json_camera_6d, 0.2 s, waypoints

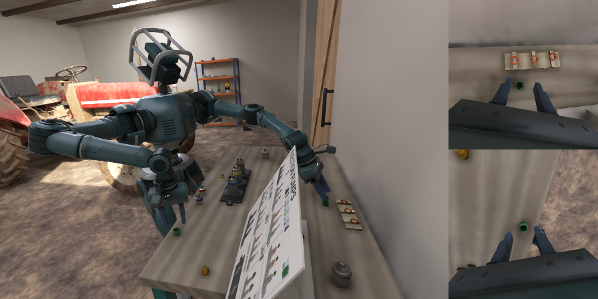R -157 226 689, 10 93 35, -98 16 -14, 45. L 352 151 757, 51 86 5, -51 35 -78, 45. Base. Camera 495, -9 -93 -35
{"right": {"position": [-0.157, 0.226, 0.689], "rotation": [0.186, 0.327, -0.927, -0.978, 0.157, -0.141], "gripper": 0.045}, "left": {"position": [0.352, 0.151, 0.757], "rotation": [0.693, -0.371, -0.618, -0.513, 0.348, -0.784], "gripper": 0.045}, "base": [0.000, 0.000, 0.000]}

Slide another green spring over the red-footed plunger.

{"right": {"position": [-0.157, 0.226, 0.688], "rotation": [0.186, 0.327, -0.927, -0.978, 0.157, -0.141], "gripper": 0.045}, "left": {"position": [0.352, 0.151, 0.757], "rotation": [0.693, -0.371, -0.618, -0.513, 0.348, -0.784], "gripper": 0.045}, "base": [0.000, 0.000, 0.000]}
